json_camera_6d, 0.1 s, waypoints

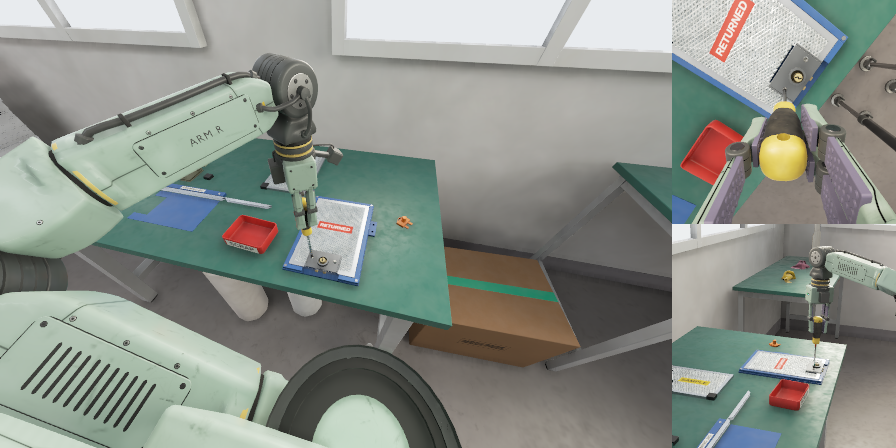R -70 -23 489, 0 68 73, 34 69 -64, 31. Base. Head 13 47. Camera 531, 0 -68 -73
{"arm": {"position": [-0.070, -0.023, 0.489], "rotation": [0.939, -0.252, 0.233, 0.343, 0.686, -0.642], "gripper": 0.031}, "base": [0.000, 0.000, 0.000], "head": [0.231, 0.818]}

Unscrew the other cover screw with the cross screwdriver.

{"arm": {"position": [-0.070, -0.024, 0.487], "rotation": [0.937, -0.254, 0.240, 0.349, 0.684, -0.641], "gripper": 0.022}, "base": [0.000, 0.000, 0.000], "head": [0.244, 0.818]}
